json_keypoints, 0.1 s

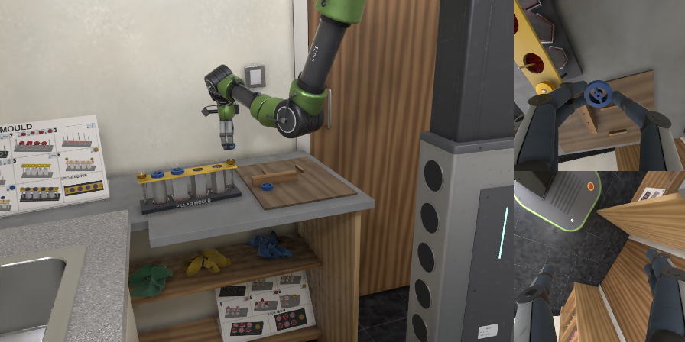R 179 -159 904, 26 16 -95, 72 62 30, 126, tips 0 -75 146, 12 74 147, -12 74 147. L 566 459 1009, -2 0 -100, 96 -26 -1, 32, tips 0 25 145, 12 -25 147, -12 -24 146. Base. Camera -814 583 1384, 93 -14 -33, -17 -98 -6
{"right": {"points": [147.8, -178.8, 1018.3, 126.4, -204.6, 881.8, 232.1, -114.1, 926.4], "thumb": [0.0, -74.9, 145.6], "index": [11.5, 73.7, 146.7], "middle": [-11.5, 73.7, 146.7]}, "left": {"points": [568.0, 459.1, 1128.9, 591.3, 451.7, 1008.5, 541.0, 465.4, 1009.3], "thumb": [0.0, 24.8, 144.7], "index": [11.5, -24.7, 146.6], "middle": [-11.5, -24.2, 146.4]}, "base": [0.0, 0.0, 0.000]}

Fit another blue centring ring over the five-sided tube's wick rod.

{"right": {"points": [147.8, -178.7, 1018.3, 126.4, -204.5, 881.9, 232.1, -114.0, 926.4], "thumb": [0.0, -74.8, 145.6], "index": [11.5, 73.6, 146.8], "middle": [-11.5, 73.6, 146.8]}, "left": {"points": [517.8, 502.5, 1144.0, 533.4, 496.2, 1023.7, 497.6, 506.4, 1024.3], "thumb": [0.0, 14.6, 141.6], "index": [11.5, -14.6, 143.7], "middle": [-11.5, -15.5, 143.6]}, "base": [0.1, 0.1, 0.000]}
